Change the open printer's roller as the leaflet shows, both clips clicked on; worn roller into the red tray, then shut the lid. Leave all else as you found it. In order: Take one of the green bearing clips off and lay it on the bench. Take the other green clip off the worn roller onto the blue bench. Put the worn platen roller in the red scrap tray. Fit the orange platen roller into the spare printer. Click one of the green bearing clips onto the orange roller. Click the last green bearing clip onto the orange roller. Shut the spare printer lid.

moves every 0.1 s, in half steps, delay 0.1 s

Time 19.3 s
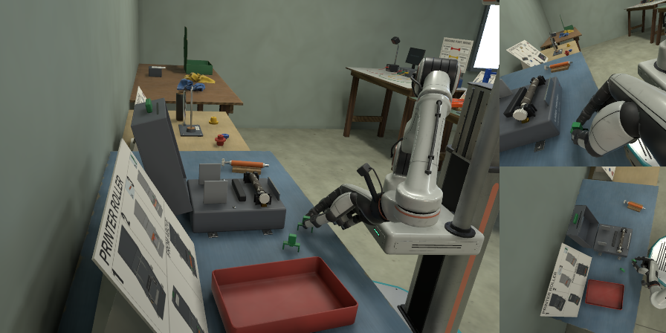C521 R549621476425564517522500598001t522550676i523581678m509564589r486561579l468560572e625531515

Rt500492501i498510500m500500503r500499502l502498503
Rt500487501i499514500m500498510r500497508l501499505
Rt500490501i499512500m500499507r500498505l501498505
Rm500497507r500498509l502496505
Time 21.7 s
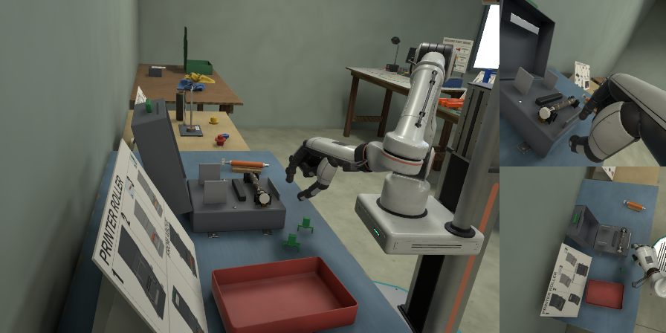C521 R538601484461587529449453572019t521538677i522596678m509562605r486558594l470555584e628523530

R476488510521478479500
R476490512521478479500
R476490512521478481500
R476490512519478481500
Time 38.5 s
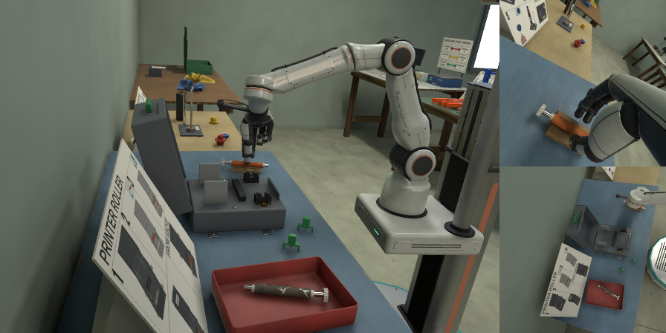C521 R507616575501600501503498600034t521539677i534594678m509594678r486557594l470555585e609523557

R502510500
R502510500
R502510502
R502508502
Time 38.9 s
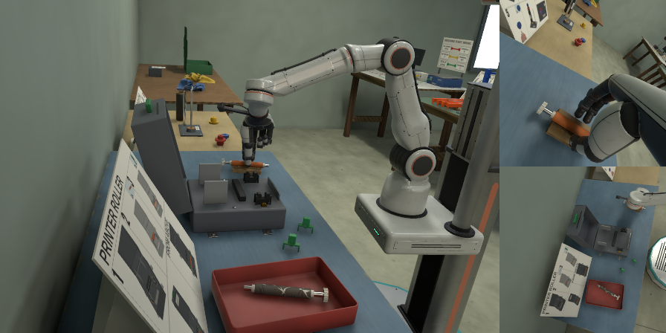C521 R508618575500600501503498600034t521539677i534594678m509594678r486557594l470555585e609523557

R502508500
R502510500
R502510500
R502510500
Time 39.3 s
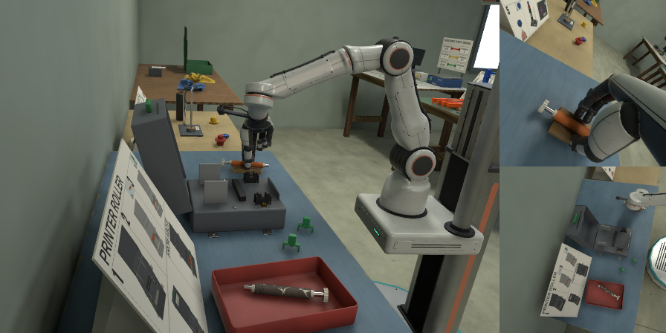C521 R508621575501600502503498600034t521539677i534594678m509594678r486557594l470555585e608524556

R502498500
hold
hold
hold
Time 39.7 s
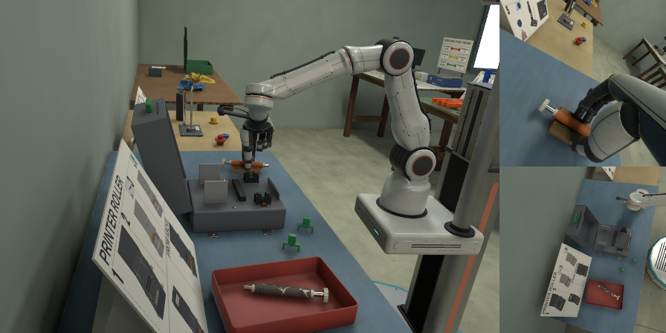C521 R508621575500600502503498600034t521539677i534594678m509594678r486557594l470555585e608524556

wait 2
Rt500504500i500496500m500496500
Rt500505500i500495500m500495500
Rt500505500i500494500m500495500
Rt500499500i500494500m500495500
Ri500494500m500495500
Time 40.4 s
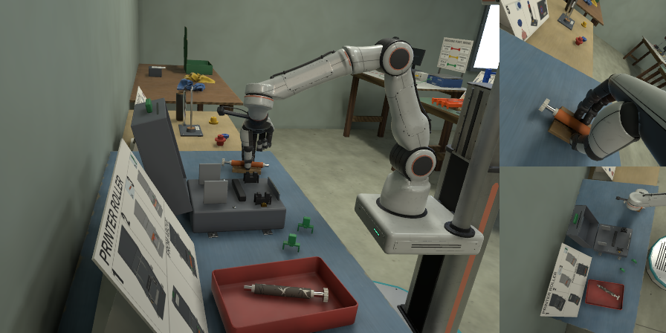C521 R508621574500600501503499600027t521541677i534589678m509590678r486557594l470555585e608524556

Rt500499500i500499500m500495500
Rt501508499i499497499m500498499r500500499l500500499
Rt501509498r500500497l500500498
Rr500500496l500501497
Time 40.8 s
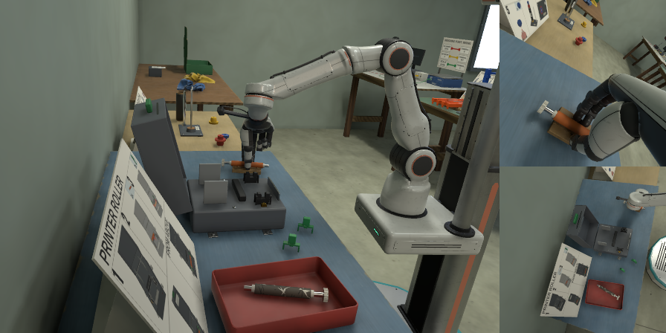C521 R508621575500600502503498600024t521540677i534585678m509586678r486557594l470555584e608524556

Rt500506499i500497499m500498499r499501497l501501497
R502494500t500505499i500496499m500497499r499501497
R502476500500498500500t500506499r500501497l500500498
R503456494500494500500t500507499i499495499m500496499l500500498
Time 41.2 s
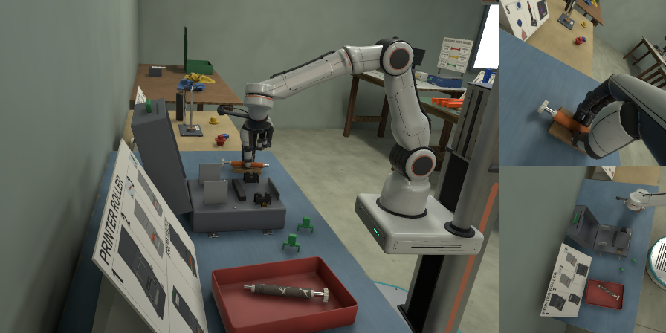C521 R508621575501600502503498600016t522547676i534584678m509585677r486558589l470556581e608524556

R503446478500484502500r500501498
R506450460500472500500t500504499i500497500m500497500l501501498
R506456450500466500500t499494502i501503502m500503502r500499502l501500502
R506472462500474500500t499499502i501499501m500498502r500499507l501499506
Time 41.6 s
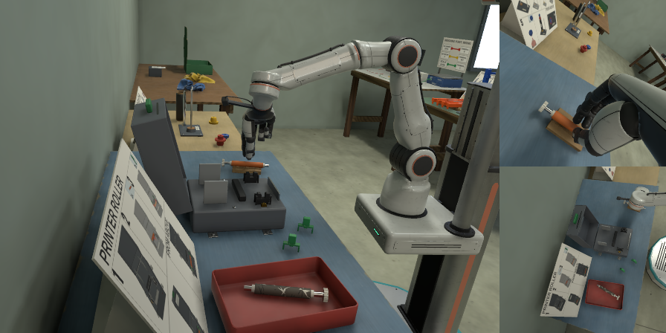C521 R508611570500600502491498600004t522554675i533579677m509581676r486559587l470557579e614521556

R502488484i500497501m500497501
Rt500505500i500494500m500495500l500499503
R502500502t500505500i500495500m500494500
Rt500505500m500495500
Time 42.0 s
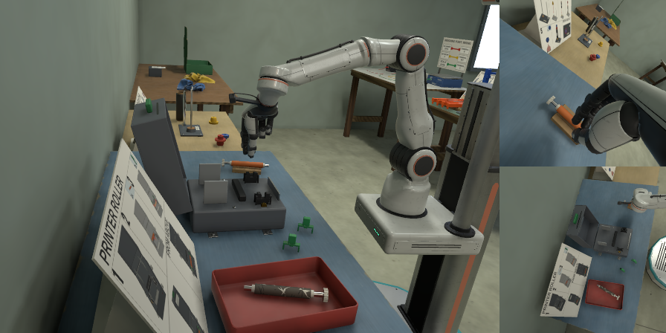C521 R508607565500600502480498598003t521553677i534577679m509578678r486558593l470556584e618520556

R502498502t500499500i500505500m500503500
R500504510500506500500t500491500i500511500m500511500
R499510520500512500500t500486500i500516500m500516500
R499520530500518500500t500485500i500515500m500515500
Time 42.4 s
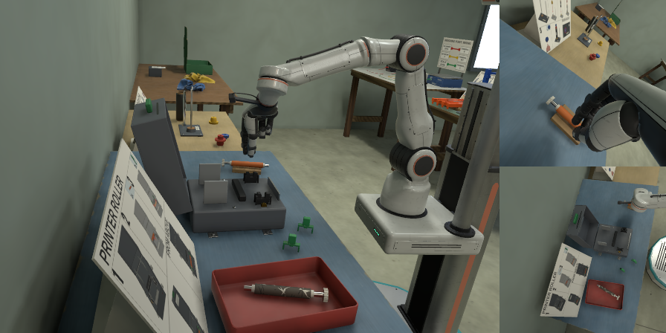C521 R508608566500600502481498598005t521553677i534579678m509580678r486557594l470555585e617520556

R498522538500522500500m500509500
R498520536500522500500
R500514526500516500500
R502508514500508500500
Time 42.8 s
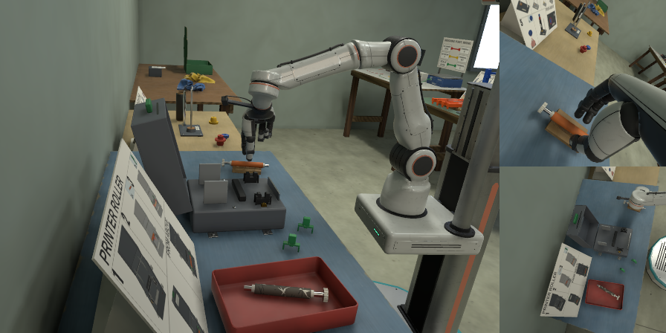C521 R508612573500600501496499600034t521539677i534594678m509594678r486557594l470555585e612522557

hold
hold
hold
hold
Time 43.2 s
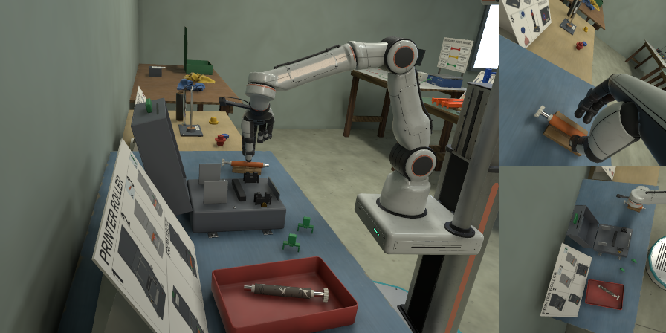C521 R508613574500600501500499600034t521539677i534594678m509594678r486557594l470555585e611522557

hold
R502498498
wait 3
R502500500
R504504501
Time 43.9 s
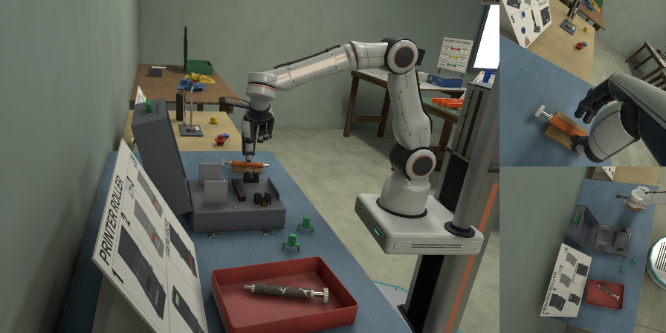C521 R508613574500600502500498600034t521539677i534594678m509594678r486557594l470555585e611522557

R504510501
R502510500
R502510500
R504510501
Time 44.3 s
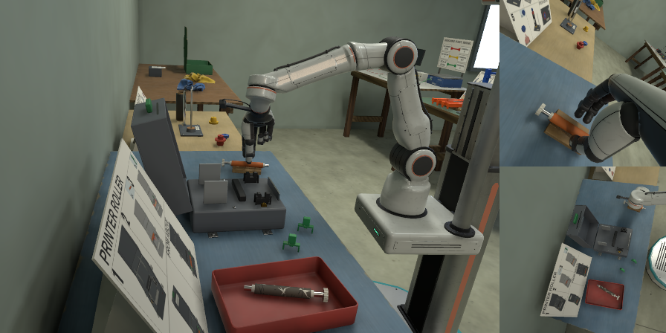C521 R508615574500600501500499600034t521539677i534594678m509594678r486557594l470555585e611523557

R504510501
R502510500
R500510500
R502510502
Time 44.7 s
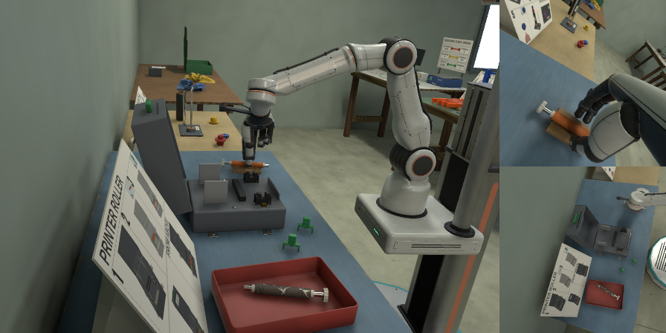C521 R508618574501600502500498600034t521539677i534594678m509594678r486557594l470555585e610523557

R502510502
R502510500
R502510500
R502508500
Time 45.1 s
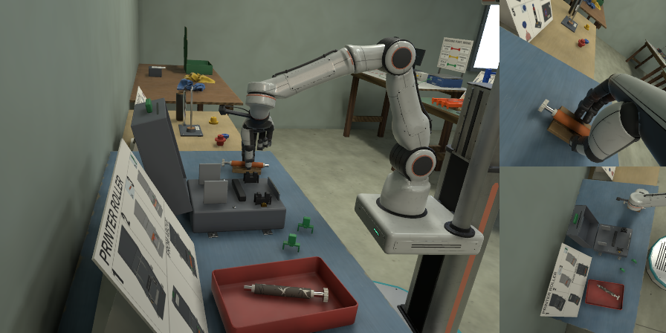C521 R508620574500600502500498600034t521539677i534594678m509594678r486557594l470555585e609523556

R502508502
R502498500
hold
hold
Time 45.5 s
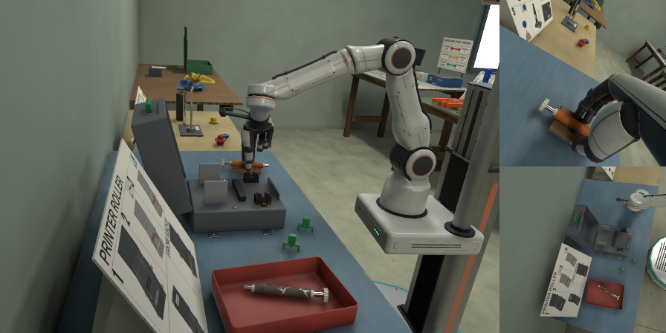C521 R508621574500600502500498600034t521539677i534594678m509594678r486557594l470555585e609523556

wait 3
Rt500506500i500495500m500495500
R502500502
Rt500506500i500494500m500495500
Rt500505500i500494500m500495500
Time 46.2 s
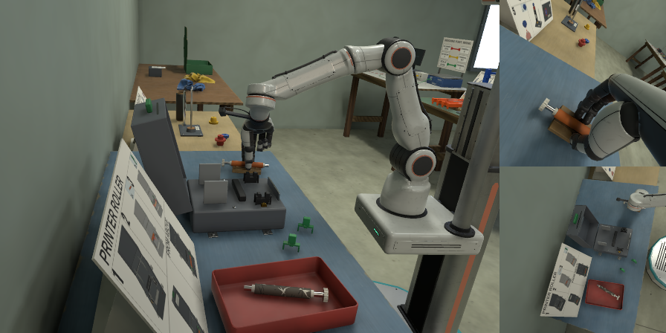C521 R508621574500600502500498600027t521542677i534590678m509590678r486557594l470555585e609523556

Rt500506500i500499500m500495500
Rt500507499m500500499
Rt500509499m500501499
hold
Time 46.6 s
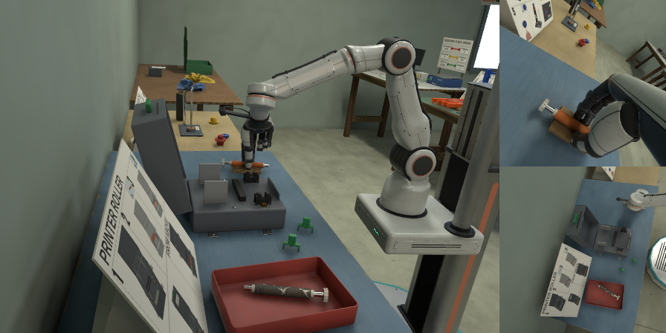C521 R508621574500600501500499600022t521544678i534588678m509587678r486557594l470555585e609523556

Rt501508499
R504500501t501509499
R504498503
Rt500502499i500498499
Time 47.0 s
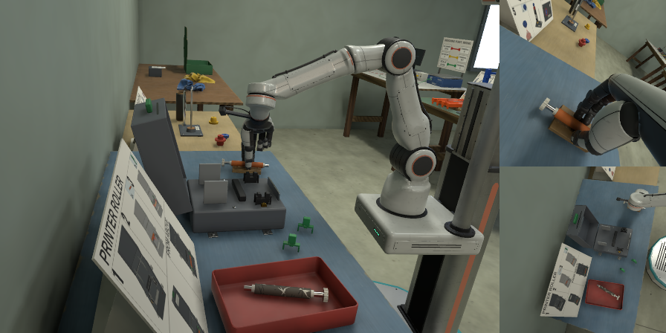C521 R508621574500600501500499600017t521550677i534589679m509589678r486557594l470555585e609523556

Rt501509497i499493498m500495498r500500498l500501498
R502498500t502519493i498489496m499491496r500500496l501500496
Rt502525490i498486496m499488495r500500496l501501496
Ri498487496r500500496l501501496
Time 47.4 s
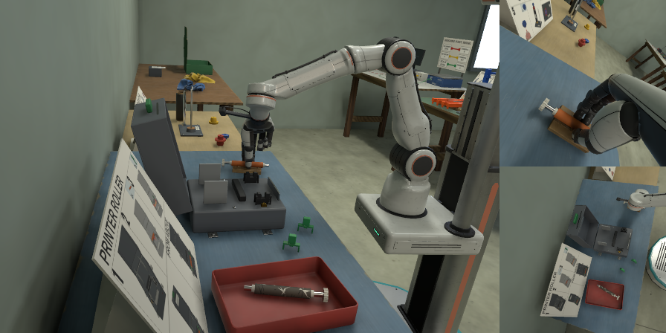C521 R508621574501600501500499600014t521552677i534587678m509588677r486557591l470556583e609523556

Rt503524491r500500496l501501496
R502494500t503523492r500501496
R502480500r500501496l500501497
R502462498500498502500r499501496l500501497
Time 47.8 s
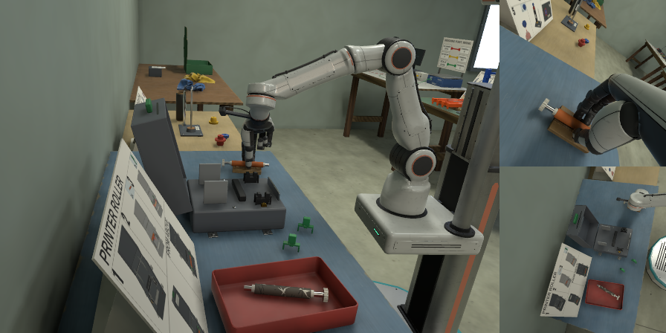C521 R508620574501600502500498600013t521553676i534587678m509588677r486558586l470557578e609523556

R502448488500492502500
R502442474500482500500r499501497l500501497
R504450458500472500500
R506462448500464500500r500502498l500501498
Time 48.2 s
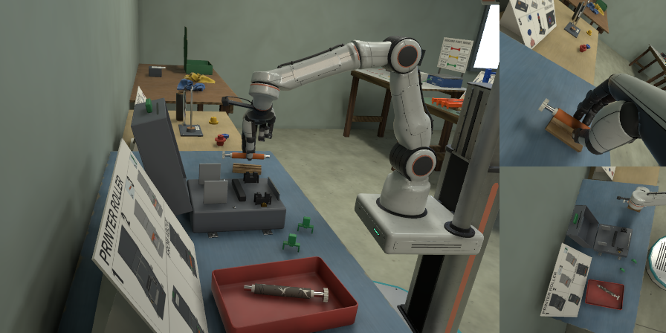C521 R508611571500600501493499600013t521553676i534587678m509588677r486558582l469558574e614521557

R507468444500462500500
R507470444500462500500
R506474446498462500500r500501499
R507476444498462500500
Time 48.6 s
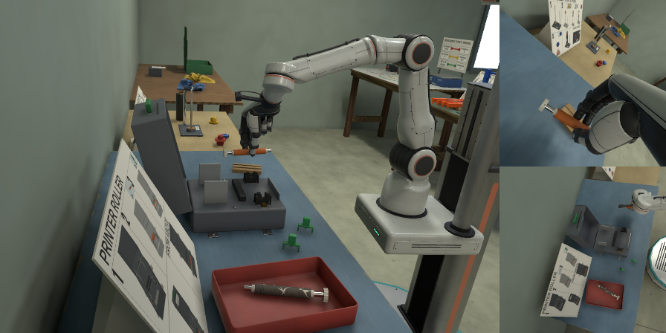C521 R509604559500600502466498594013t521553676i534587678m509587677r486560580l469559572e622519556

R507478444498462502500
R507478444498462502500
R506480446498464500500
R506480446498464500500
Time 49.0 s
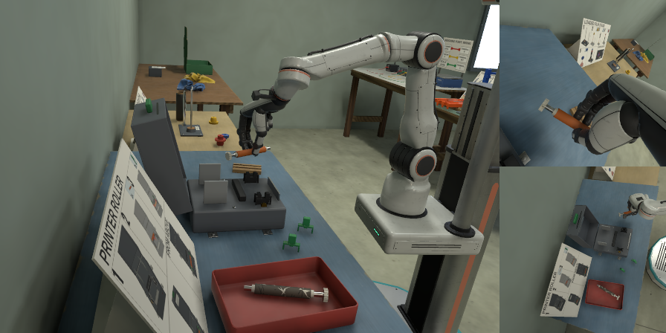C521 R510599547500600502440498580013t521553676i534587678m509587677r486561580l469559572e630517557

R506482446498462502500
R506484446498462502500
R506484446496464499500
R506484446496462499500
